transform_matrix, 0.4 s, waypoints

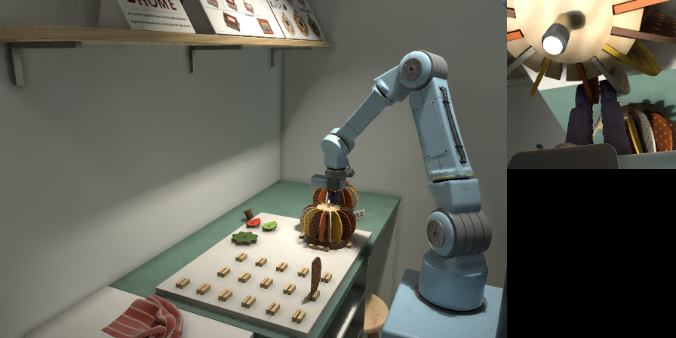R 420 -191 115, 0 -1 -100, 100 2 0, 8. Base. Camera 47 1084 581, 45 -86 -26, -89 -46 0
matrix: -0.016 1.000 -0.001 0.420 1.000 0.016 -0.010 -0.191 -0.010 -0.001 -1.000 0.115; gripper: 0.008
base: 0.000 0.000 0.000

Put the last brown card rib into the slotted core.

matrix: -0.016 1.000 -0.001 0.417 1.000 0.016 -0.010 -0.185 -0.010 -0.001 -1.000 0.165; gripper: 0.009
